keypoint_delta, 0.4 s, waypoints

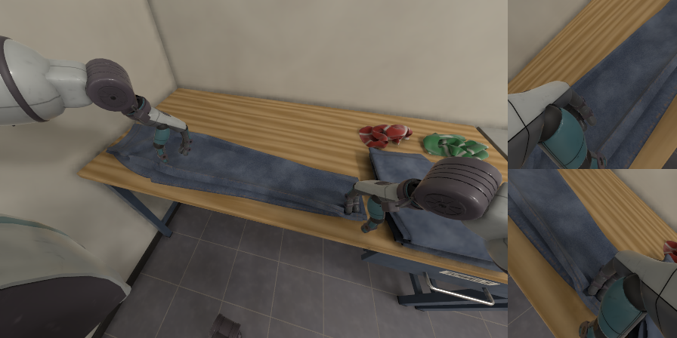R 318 486 218, 2 97 -24, -9 24 97, 50, tips 21 23 153, 30 93 155, 6 94 155. L -270 412 413, -15 96 -22, -53 -27 -81, 50, tips 22 -22 153, 30 -93 155, 6 -93 154. Base. Head 25 50. Camera 1318, 0 77 64, 100 0 0

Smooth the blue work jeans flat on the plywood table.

R500504502501497492500501500t500500500i500505501m499501500 L590500488487498504503500503t500500499i500500499m500500500 B500500501 E498500
